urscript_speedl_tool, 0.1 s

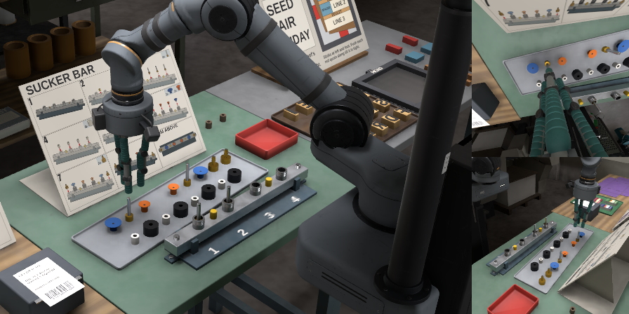R -175 939 1384, 2 100 -1, 16 1 99, 25. Camera 1046, 3 53 85, 100 -5 0

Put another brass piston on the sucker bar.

speedl(in_tool([-0.001, 0.005, 0.069, 0.00, 0.00, 0.00]), a=5)
rq_move(205)
